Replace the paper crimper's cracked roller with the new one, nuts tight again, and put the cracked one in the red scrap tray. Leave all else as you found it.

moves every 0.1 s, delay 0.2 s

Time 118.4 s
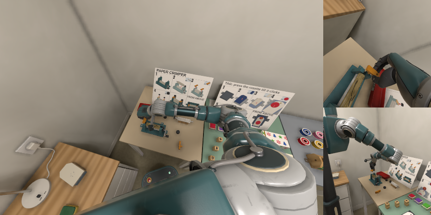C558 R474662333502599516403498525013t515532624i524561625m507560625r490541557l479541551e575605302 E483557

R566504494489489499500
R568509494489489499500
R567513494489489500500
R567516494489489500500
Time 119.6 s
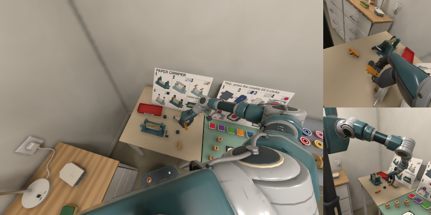C558 R543682327501598479401498486013t516532624i524561625m507560625r490542556l478542551e603586290 E483557

R500513498e493506504
R499507499
R500503499
R500501499
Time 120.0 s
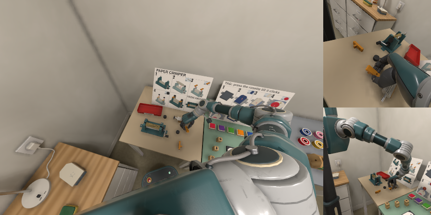C558 R545690326501597477401497484013t516532624i524561625m507560625r490542556l478542551e599592291 E483557

hold
Rt500515495r500501500
hold
Rt500511497i499495499m499493498
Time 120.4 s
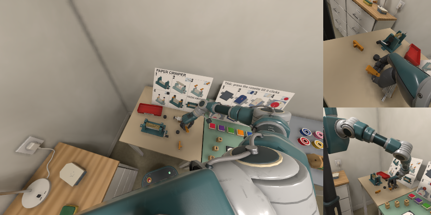C558 R545691327501597477401498484013t516532624i524561625m507560625r490542556l478542551e598592291 E483557

Rt500504499i500498499m500498499r500499500
Rt500499500i500501500m500501500
Rt500499500
Rt500498500i500502500m500502500
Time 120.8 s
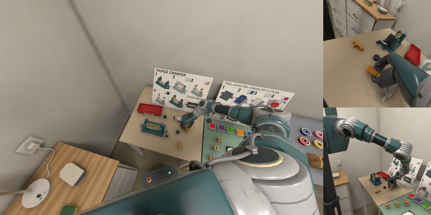C558 R545691327501597477401498484014t515531624i524561625m506561625r490543556l478542551e598592291 E483557

Rt500498500i500503500m500502500
Rt500496500i500504500m500504500
Rt500498500m500505500r500499502l500499501
Rt500498500i500502500r500499504l500500503
Rl500499504
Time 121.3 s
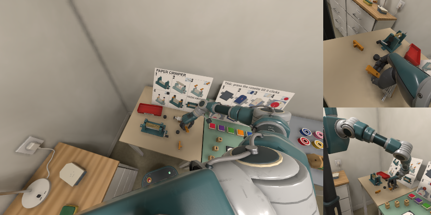C558 R545691327502597477401498484023t515528624i524566625m506565625r490542556l478542551e598592291 E483557

R499497499t500497500i500503500m500503500r500499506l501498506
R499488499t500494500i500506500m500506500
R498476499501501500500t500497500i500503500m500503500r500500504l500500502
R491468497504508498500t500493500i500507500m500506500r500500502l500500502
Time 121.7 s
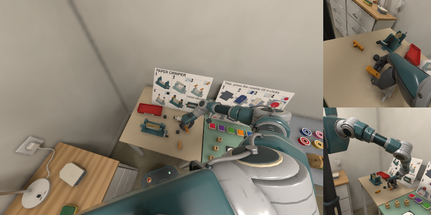C558 R545691327502597477401498484028t515525624i524569625m506569625r490540563l478540557e598592291 E483557

R483466494507515496500t500494500i500506500m500505500r500500502
R478472492509519495500
R476480493509520496500
R476485493509521496500
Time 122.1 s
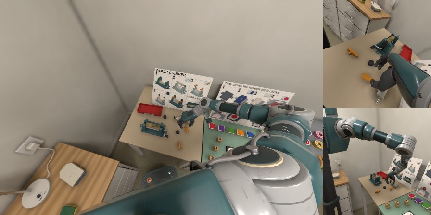C558 R541679326503599484400502497043t515518624i524576625m507576625r490540566l478539559e605584288 E483557

R477486494509520497500
R478488494509518499500
R479491493508517499500
R480493493507516499500
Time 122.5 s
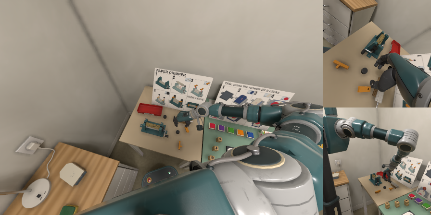C558 R534673324505600494403507522045t515517624i524577625m507577625r490540566l478539559e609577285 E483557

R480493494508516499500
R479493494509518499500
R475492493511522500500
R472492494513524501500
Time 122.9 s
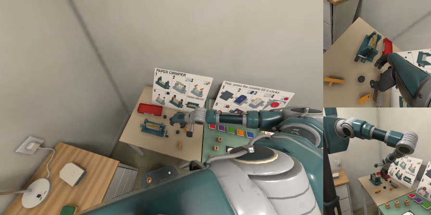C558 R525670323507600504412504546045t515517624i524577625m507577625r490540566l478539559e610579283 E483557

R468492493515528502500
R463492492518532503500
R459492491520535506500e453575466
R457494491521536508500e440574462
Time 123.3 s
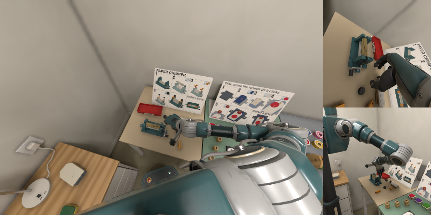C558 R516667321508598517429494570045t515517624i524577625m507577625r490540566l478539559e605595277 E483557

R458497491520536510500e431566460
R457500491521536511500e424555460
R459505492520533512500e424541466
R461510494520530513500e427529473
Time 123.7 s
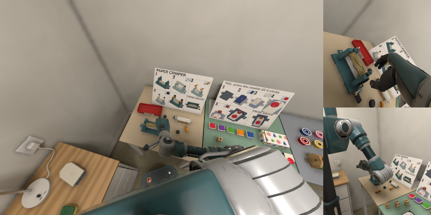C557 R498664319511591540479463591045t515517624i524577625m507577625r490540566l478539559e584623262 E483557

R471516499516522511500
R483519503510513507500
R494515505504506503500
R499508503
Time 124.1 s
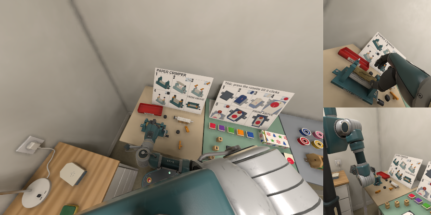C557 R486668319515581556519442579045t515517624i524577625m507577625r490540566l478539559e557636252 E483557

hold
hold
hold
hold
hold
